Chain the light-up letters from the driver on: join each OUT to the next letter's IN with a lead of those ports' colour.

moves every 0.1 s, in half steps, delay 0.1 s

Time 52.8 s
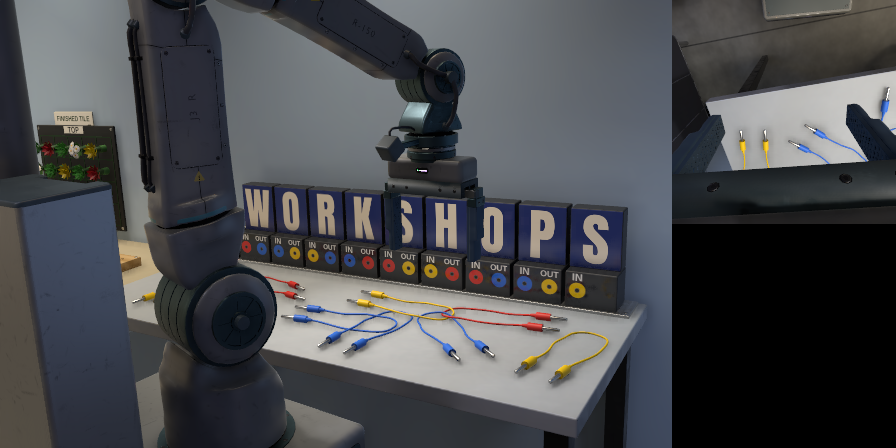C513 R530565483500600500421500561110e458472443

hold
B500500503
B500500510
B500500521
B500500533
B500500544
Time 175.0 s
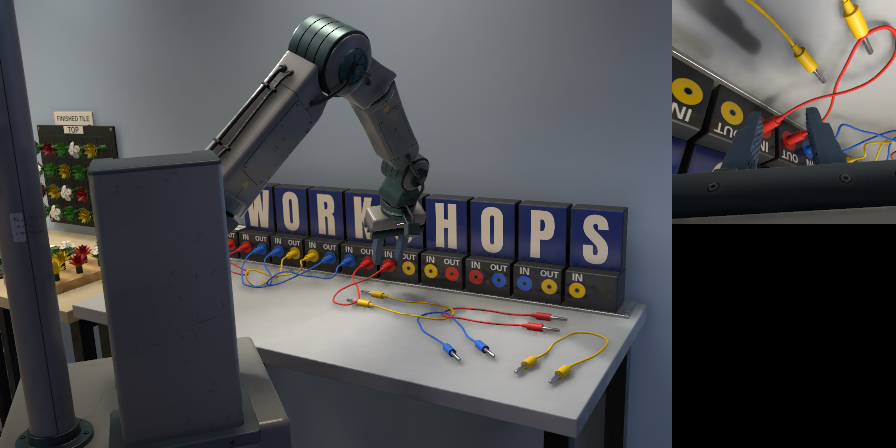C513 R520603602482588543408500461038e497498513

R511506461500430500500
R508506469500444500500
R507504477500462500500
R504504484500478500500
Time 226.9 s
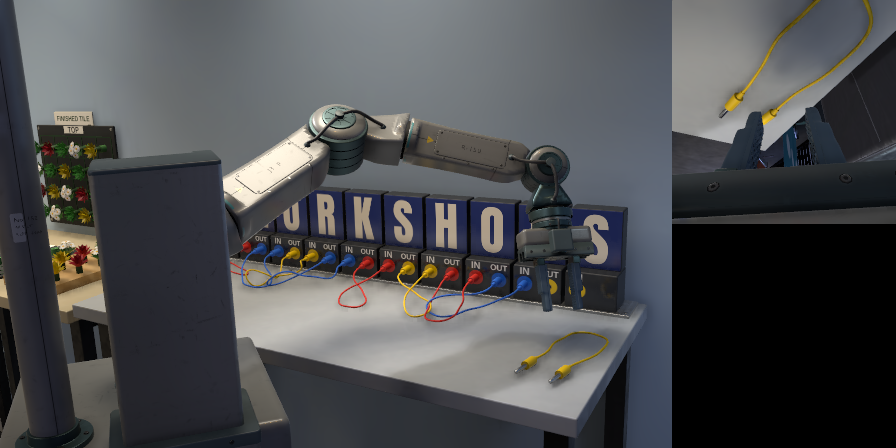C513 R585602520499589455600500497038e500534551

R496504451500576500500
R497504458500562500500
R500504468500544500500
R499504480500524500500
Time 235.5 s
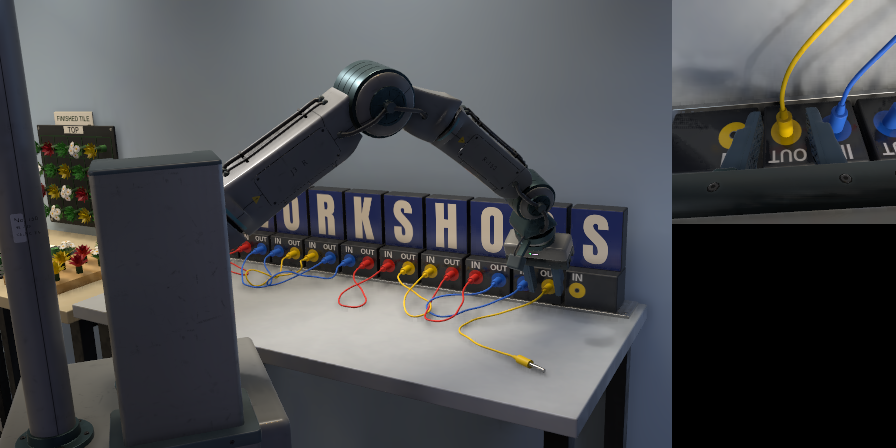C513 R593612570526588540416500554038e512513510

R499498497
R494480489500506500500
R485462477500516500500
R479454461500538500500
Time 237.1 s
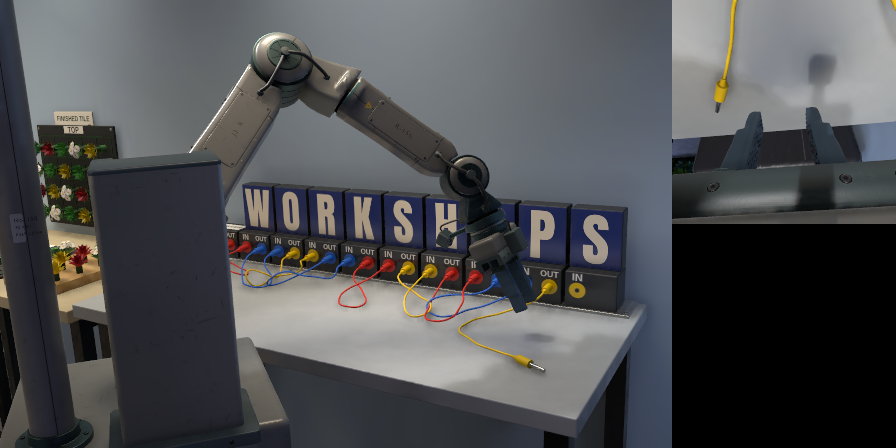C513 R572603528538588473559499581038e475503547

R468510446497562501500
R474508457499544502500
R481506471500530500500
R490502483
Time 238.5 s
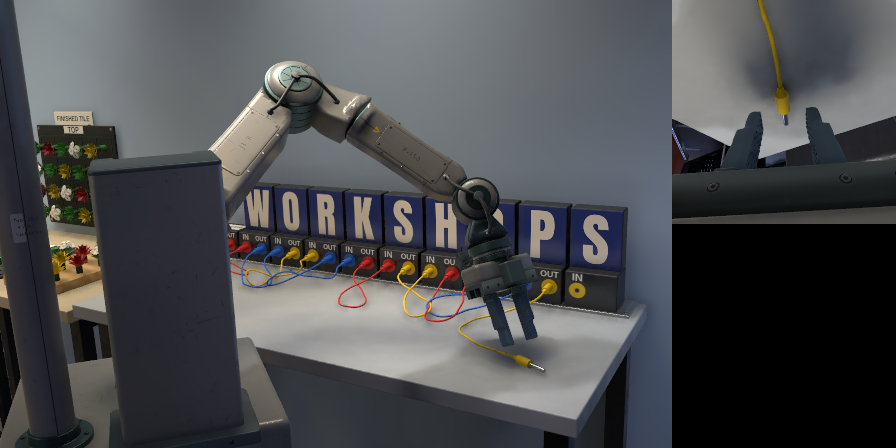C513 R567613512523588459587500549038e480515555

R501526496
R500512500
hold
R500504500499498502462
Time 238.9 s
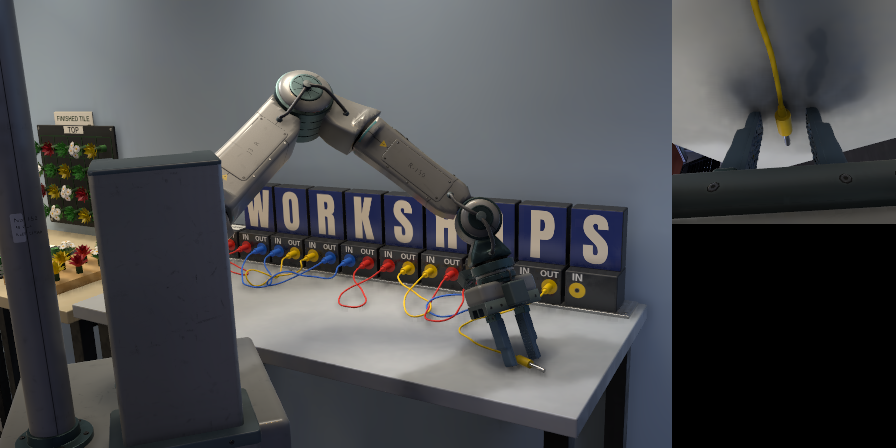C513 R568619511523588459587500549038e483518555

hold
R500504500500500500500
hold
R497504497
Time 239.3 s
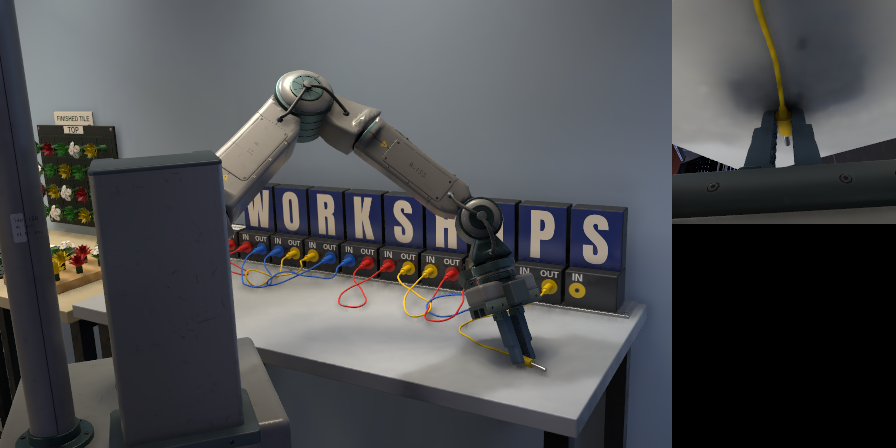C513 R568619511524588459587500550013e483518555

hold
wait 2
R500480500499492502500
R505458504500480500500
R519438518501454498500
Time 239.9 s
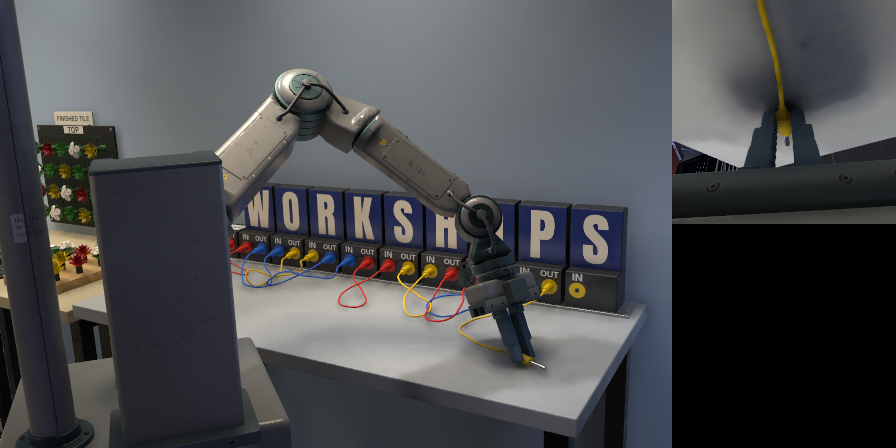C513 R568617512524588460585501553013e483517555

R528440533500432500500
R542450547500418500500
R547466555501416498500
R550480563501414498500
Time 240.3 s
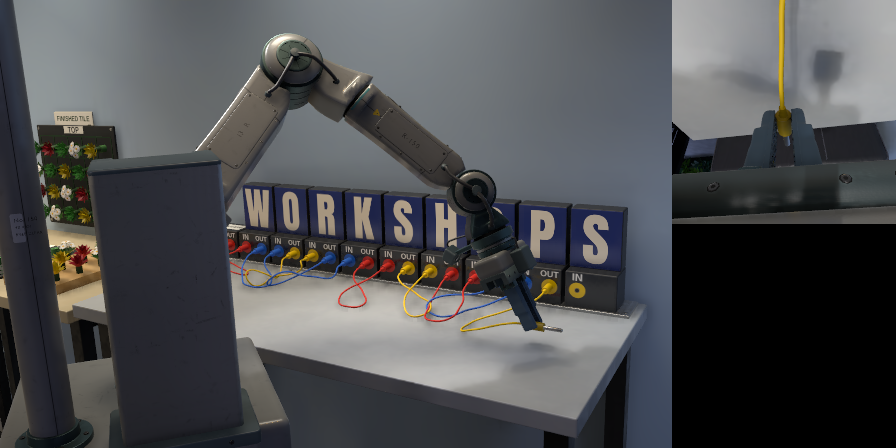C513 R574606519540588475552501585013e480503544

R551490567501414498500
R551498567501414498500
R549502567501414498500
R546506568501414498500
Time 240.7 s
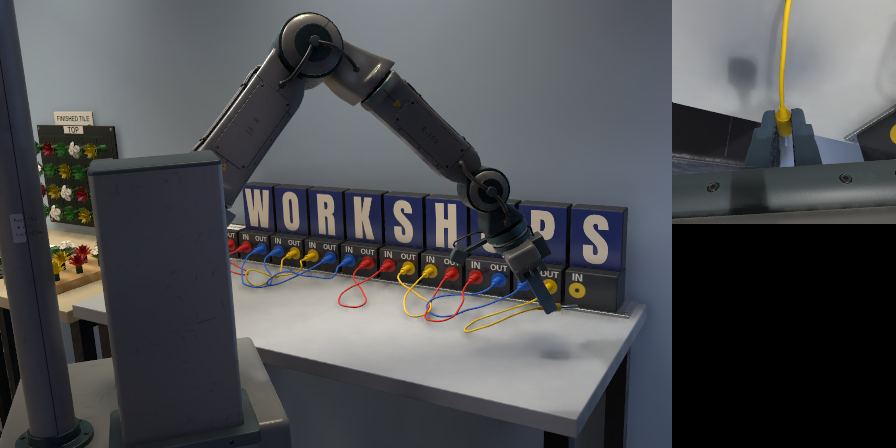C513 R584605532547588501495501600013e488496525

R544510567500414500500
R539516565502416501500
R536518562502420501500
R529518552502432501500
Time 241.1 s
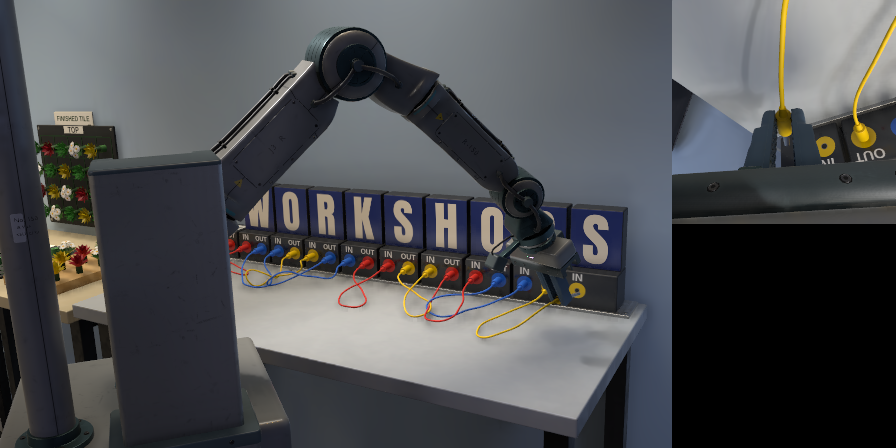C513 R593608545538588527441501580013e502501506

R524520544502446501500
R518520535502464501500
R516518526500480500500
R509510516500492500500
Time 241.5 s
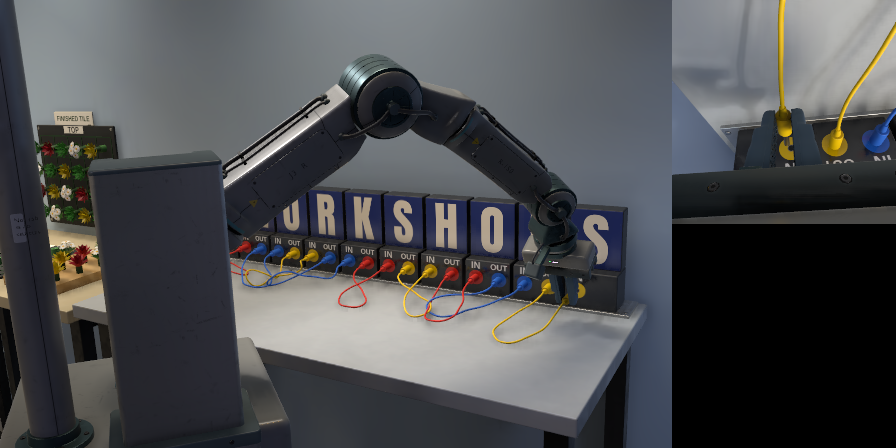C513 R597612554526588539417500556013e513512497

hold
hold
hold
hold
R504500506
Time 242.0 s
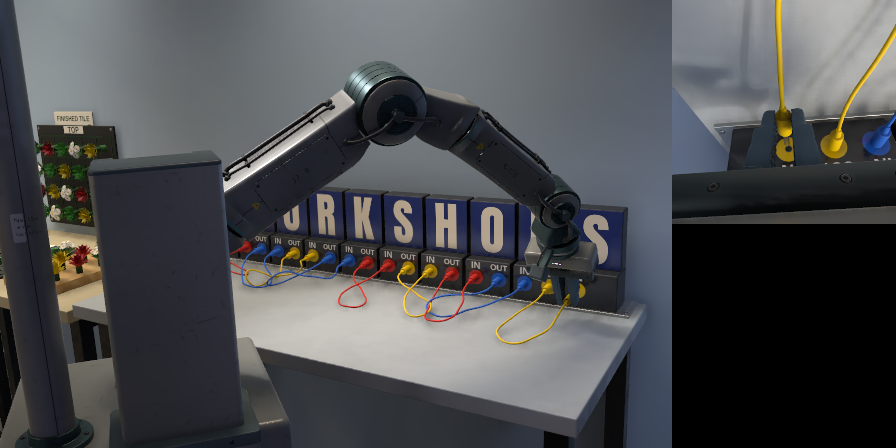C513 R598613555526588539416500554013e515514498

R508500512
R512502520
R513500520
R513500520
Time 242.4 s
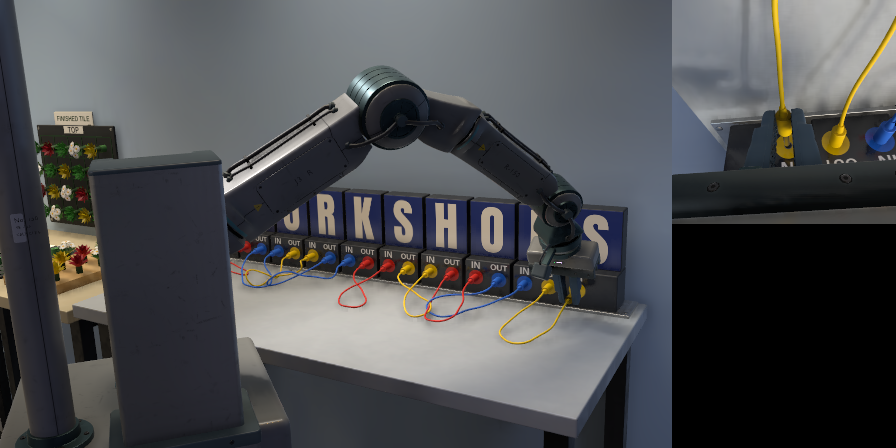C513 R600613558525588539416500554013e516516500

R513500520
R515500521
R512498518
R513498520
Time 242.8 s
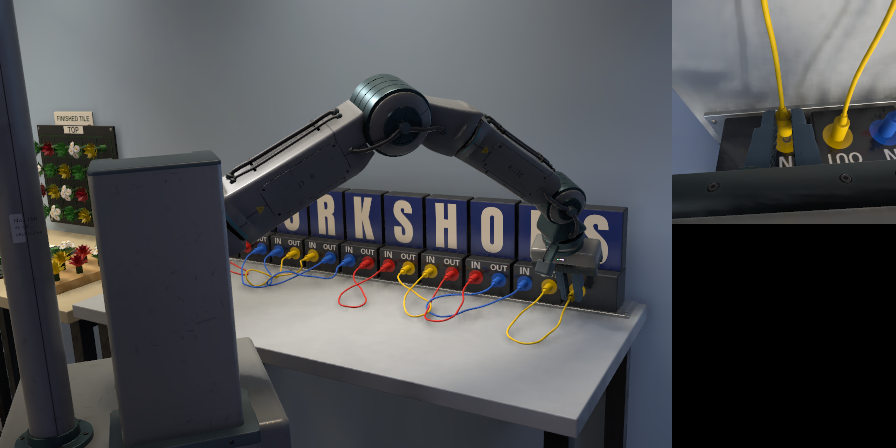C513 R602613561525589539416500554013e517519503

R514498519
R515498521
R516500524
R516500524
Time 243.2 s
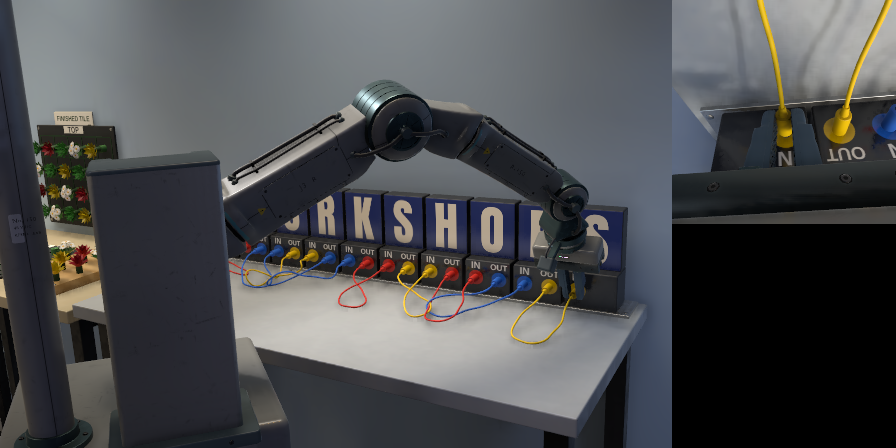C513 R603613563524589538416500554013e518521505

R517500522
R514500519
hold
hold
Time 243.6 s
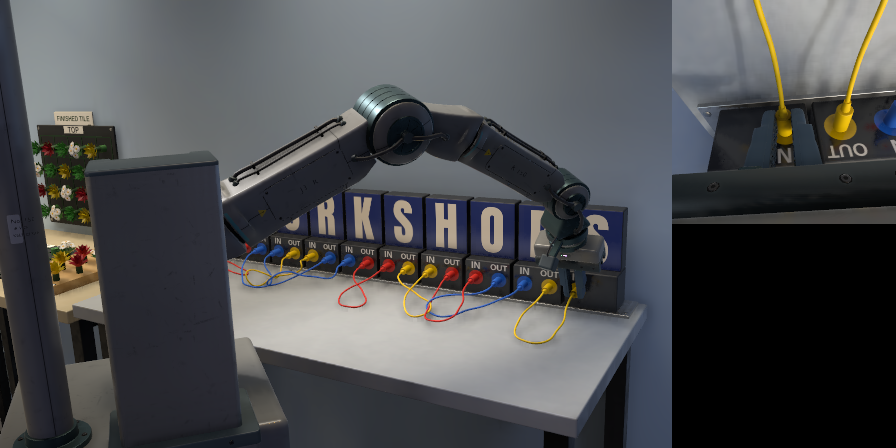C513 R604613564524589538416499554013e518523507

R508500507
R501500498
R500500496
hold
R499500497503500499500
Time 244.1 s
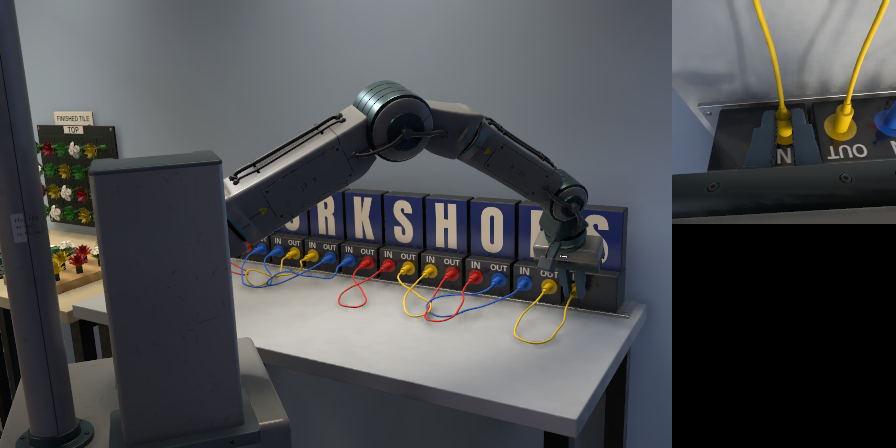C513 R604613564525589539416500554013e518521506

hold
R499500497
R500500496500500500525
hold
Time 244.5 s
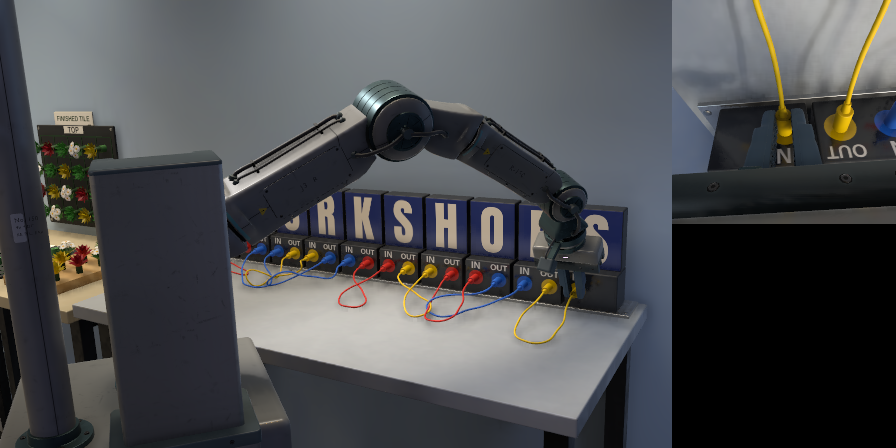C513 R604613564526588539416500554013e518521505

hold
hold
R495488496
R488468487
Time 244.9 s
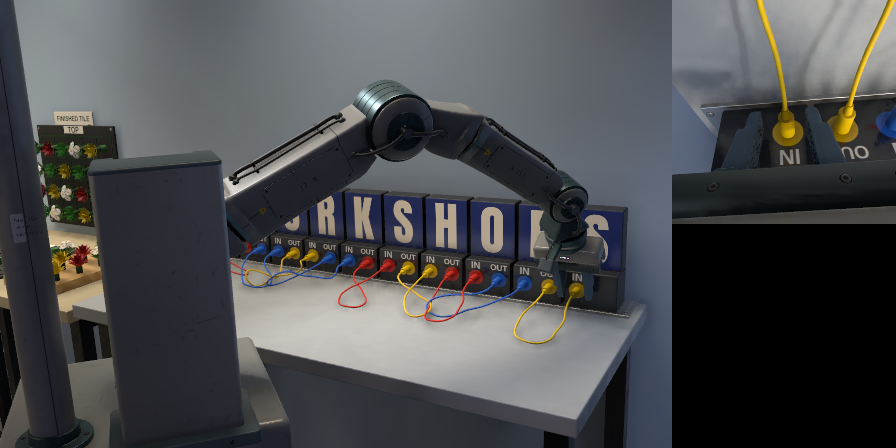C513 R604613563526588539416500554038e518521505

R476440469
R461420446
R451408429
R446408418
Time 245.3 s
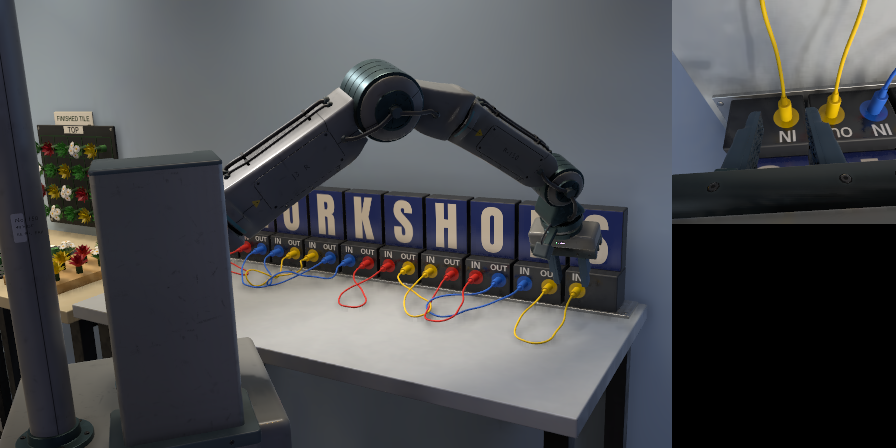C513 R600603558526588539416501555038e512511500

R447418421
R453430430
R462446444
R474464462
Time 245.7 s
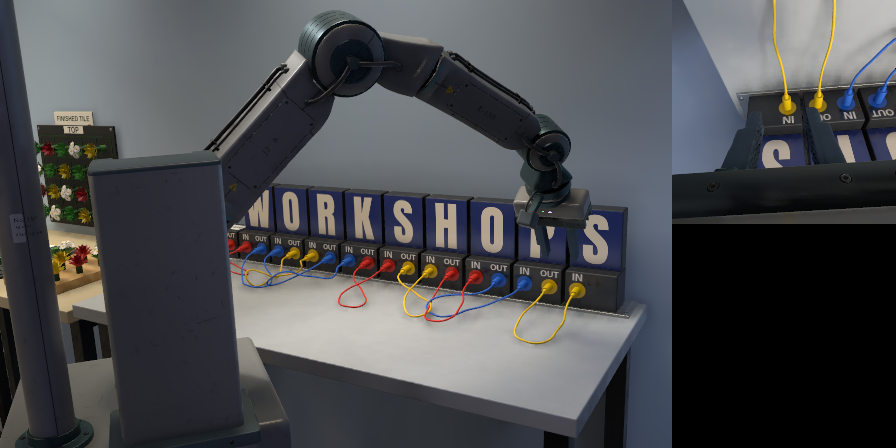C513 R590586542526588539416500555038e499496489

R485480479
hold
R499498497
hold
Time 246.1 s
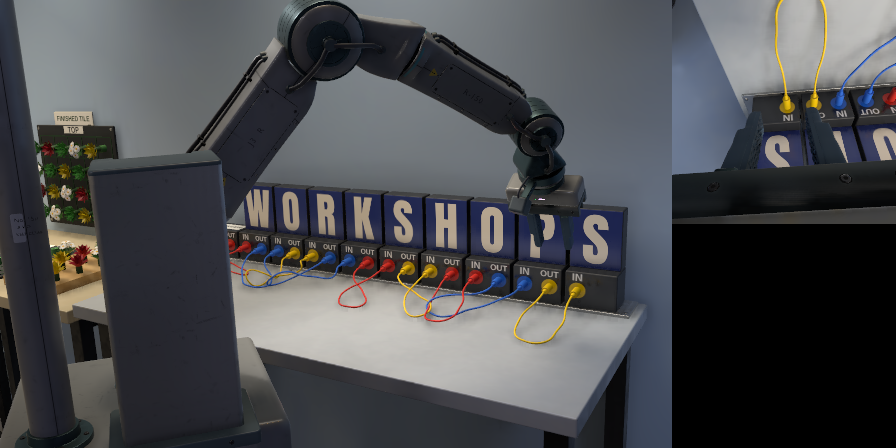C513 R586580537526588540416500555038e494491486

hold
hold
hold
hold
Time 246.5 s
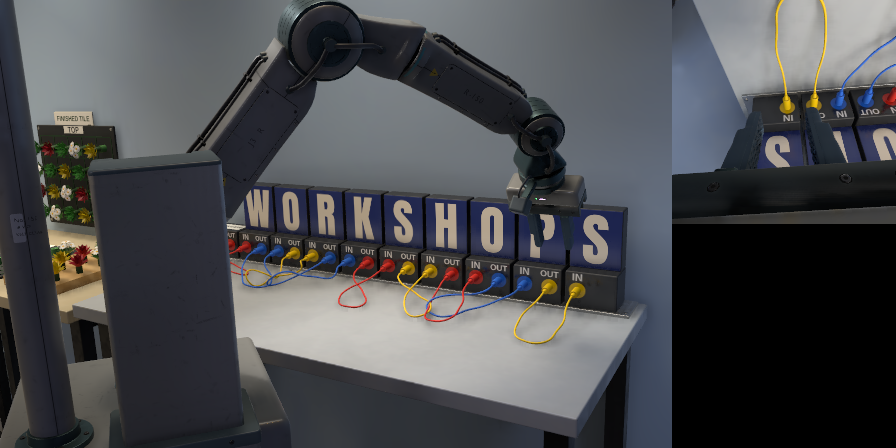C513 R586580536526588539416500555038e495492486

hold
hold
hold
hold
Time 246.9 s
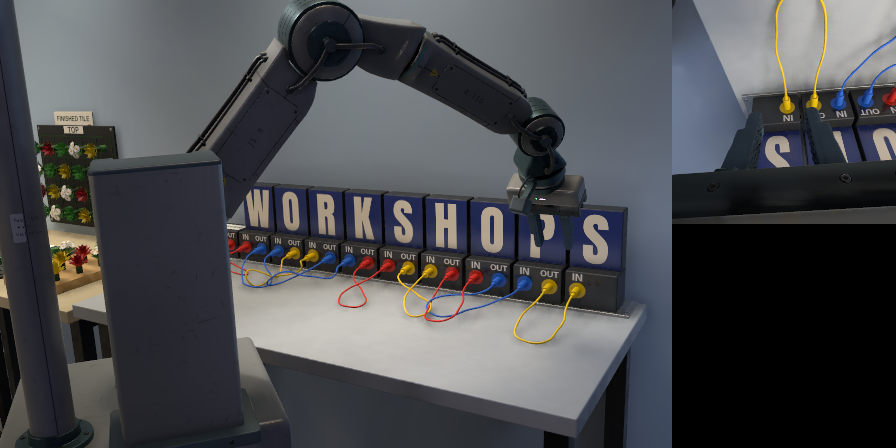C513 R586580536526588539416500555038e495492486

hold
hold
hold
hold
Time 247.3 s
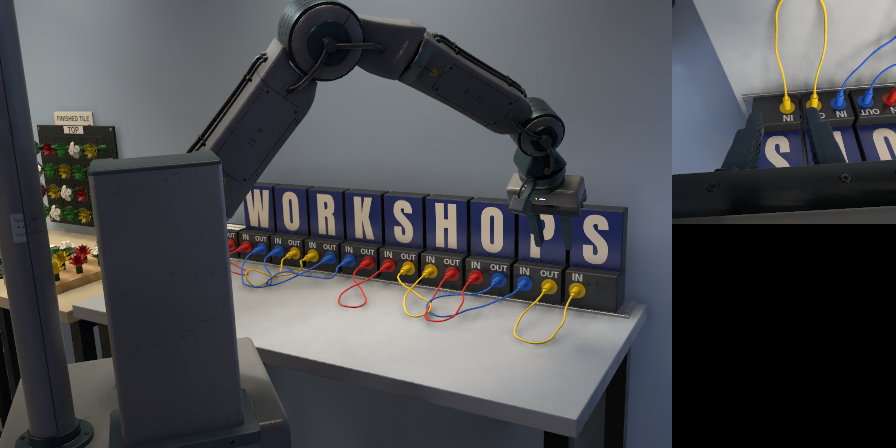C513 R586580536526588539416500555038e495492486

done
